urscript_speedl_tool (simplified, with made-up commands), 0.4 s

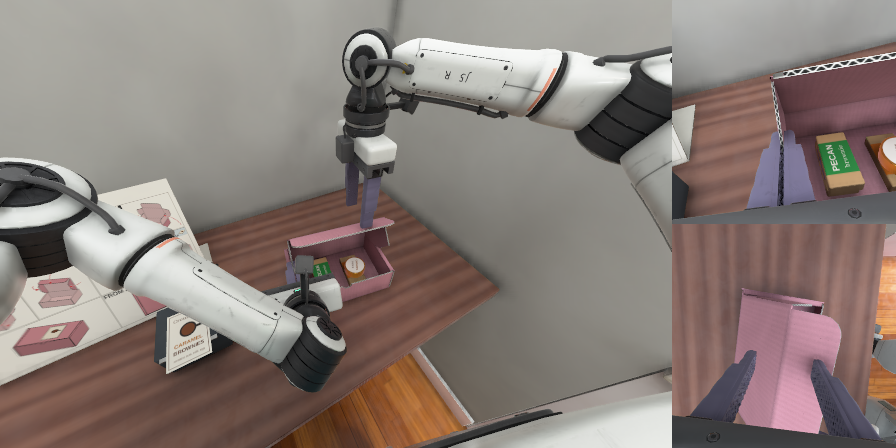R 48 301 365, 1 100 0, 34 0 -94, 65. L -97 418 303, -28 50 82, 95 1 31, 2. Base. Head -13 43. Camera 540, 0 68 73, 100 0 0

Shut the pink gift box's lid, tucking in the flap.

right: speedl(in_tool([0.000, 0.012, 0.078, 0.01, 0.01, 0.01]), a=5)
right: rq_move(147)
left: speedl(in_tool([0.000, -0.001, 0.000, 0.00, 0.00, 0.00]), a=5)
left: rq_move(255)
set_base([0.000, 0.000, 0.000])
set_head([0.00, 0.00])
